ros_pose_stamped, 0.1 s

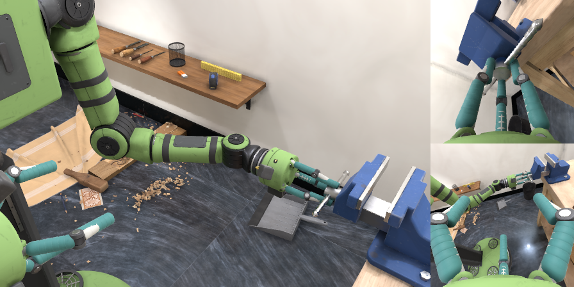R 448 -76 1162, -1 96 -27, 96 8 28, 102. L 604 370 926, 100 1 1, 1 -88 -47, 30. Camera 785 -258 1527, -47 63 -61, 80 59 -1
right_pose: {position: {x: 0.4476, y: -0.0764, z: 1.1616}, orientation: {x: -0.472, y: -0.641, z: -0.485, w: 0.362}}
right_gripper: {position: 0.1019}
left_pose: {position: {x: 0.6040, y: 0.3699, z: 0.9256}, orientation: {x: -0.683, y: 0.168, z: -0.689, w: 0.174}}
left_gripper: {position: 0.0296}

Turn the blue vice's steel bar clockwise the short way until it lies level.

right_pose: {position: {x: 0.4468, y: -0.0767, z: 1.1618}, orientation: {x: -0.472, y: -0.641, z: -0.486, w: 0.362}}
left_pose: {position: {x: 0.6033, y: 0.3706, z: 0.9266}, orientation: {x: -0.685, y: 0.179, z: -0.682, w: 0.183}}
left_gripper: {position: 0.0205}
